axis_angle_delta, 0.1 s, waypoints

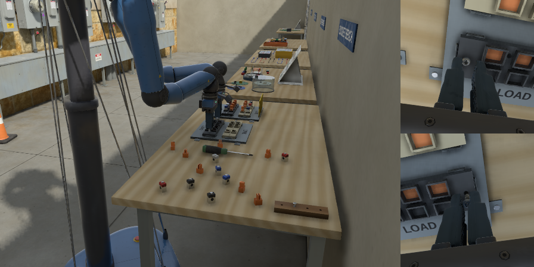R 409 -30 63, -1 0 -100, -58 -81 0, 9. L 514 126 57, 0 0 -100, -57 -82 0, 15. Base. Camera -138 -1402 564, 32 88 -34, 94 -34 0

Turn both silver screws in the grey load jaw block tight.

right position: 0.1 0.1 -0.9; gripper: 0.0
left position: 0.0 0.0 0.0
base: 0.0 0.0 0.0
